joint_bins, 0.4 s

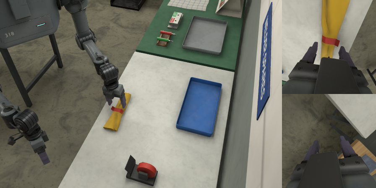R joints -1 2 -12 107 -22 -94 -57, 444 -149 916, 21 0 -98, 98 0 21, 67. L joints -18 7 -3 121 2 -97 -49, 346 267 913, 11 8 -99, -78 -61 -13, 69. Torso joints 556. Base. Camera 1199 -106 1976, -58 35 -73, 52 85 -1

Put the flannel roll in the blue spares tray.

128 128 128 128 128 128 128 183 124 129 130 131 139 128 121 187 127 128 128 123
